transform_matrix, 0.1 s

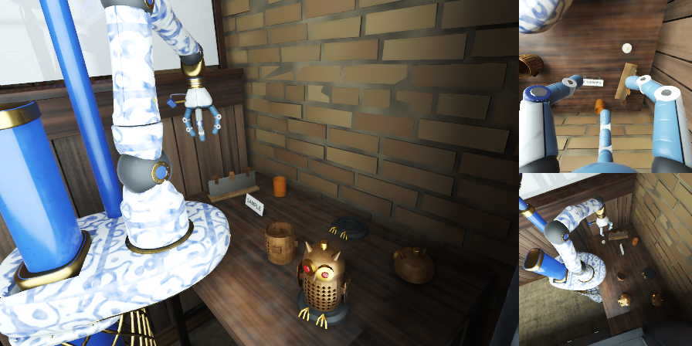R 223 330 321, 1 0 -100, 18 98 0, 69, tips 0 -45 147, 36 21 147, -36 21 147. Base. Camera 145 -647 561, 24 89 -38, 96 -29 -7
matrix: -0.983 0.183 0.007 0.223 0.183 0.983 -0.003 0.330 -0.008 -0.002 -1.000 0.321; gripper: 0.069; thumb: 0.000 -0.045 0.147; index: 0.036 0.021 0.147; middle: -0.036 0.021 0.147
base: 0.000 0.000 0.000

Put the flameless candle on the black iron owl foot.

matrix: -0.974 0.226 0.001 0.205 0.226 0.974 0.007 0.354 0.001 0.007 -1.000 0.270; gripper: 0.062; thumb: 0.000 -0.041 0.146; index: 0.031 0.018 0.146; middle: -0.031 0.018 0.146
